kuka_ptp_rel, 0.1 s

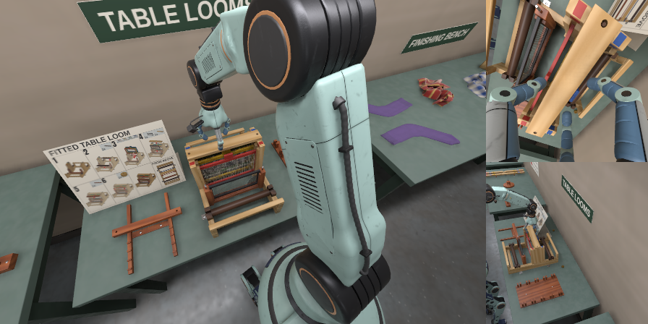R joints -1 21 97 0 55 12, 490 9 273, -1 0 -100, 98 -18 -1, 72, tips 0 -45 147, 38 22 146, -38 22 146. Torso joints 278. Base. Head -31 54. Camera 34 171 779, 50 -30 -81, -52 -86 0

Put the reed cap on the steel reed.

PTP_REL {A1 -2.61, A2 -0.08, A3 -0.11, A4 -0.36, A5 0.23, A6 2.79}
GRIP(66.0)
SET_index({index_x -1.1, index_y -1.4, index_z 0.0})
SET_middle({middle_x 1.6, middle_y -1.4, middle_z 0.0})
